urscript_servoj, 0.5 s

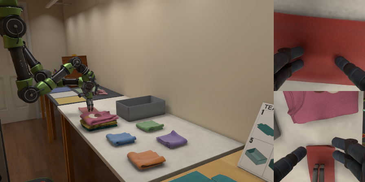R joints -12 0 123 -10 -78 -168, 514 -153 202, 11 0 -99, -99 4 -11, 39, tips 0 -29 145, 12 28 147, -12 28 147. L joints -26 23 64 -37 -103 -71, 555 58 32, 0 0 -100, 6 100 0, 48, tips 0 33 145, 12 -32 146, -12 -32 147. Torso joints 694. Base. Camera 57 -1664 538, 47 86 -21, 88 -48 -3
servoj([-0.2075, 0.0022, 2.1528, -0.1805, -1.3666, -2.9256]) # right
rq_move(176) # right
set_thumb([0.000, -0.029, 0.145]) # right
set_index([0.012, 0.028, 0.147]) # right
set_middle([-0.012, 0.028, 0.147]) # right
servoj([-0.4621, 0.4094, 1.1237, -0.6522, -1.7979, -1.2327]) # left
rq_move(159) # left
set_thumb([0.000, 0.033, 0.145]) # left
set_index([0.012, -0.032, 0.146]) # left
set_middle([-0.012, -0.032, 0.147]) # left
set_torso([0.694])
set_base([0.000, 0.000, 0.0000])

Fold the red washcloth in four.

servoj([-0.2068, 0.0049, 2.1486, -0.1798, -1.3663, -2.9259]) # right
set_index([0.012, 0.027, 0.147]) # right
servoj([-0.4622, 0.4237, 1.0532, -0.6460, -1.7564, -1.1959]) # left
rq_move(158) # left
set_index([0.012, -0.032, 0.147]) # left
